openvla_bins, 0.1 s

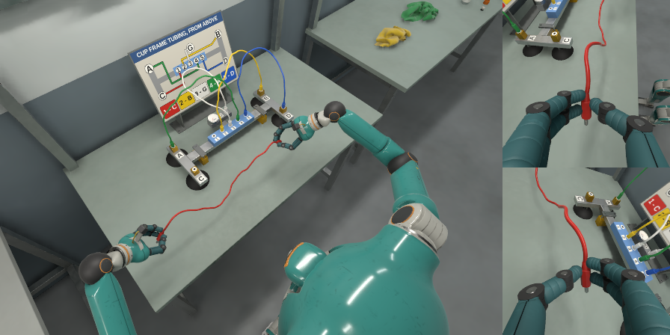R 106 -102 1086, -74 36 56, -38 -92 9, 6, tips 0 -14 144, 12 8 146, -12 11 146. L -287 212 888, 33 -11 94, 78 59 -21, 6, tips 0 13 145, 12 -9 146, -12 -12 147. Base. Camera 1040, 1 -53 -85

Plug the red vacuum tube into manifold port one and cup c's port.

116 124 127 125 125 141 0 128 128 128 128 128 128 128 128 128 129 117 132 135 130 125 0 128 128 128 128 128 128 128 128 128 128 128 128
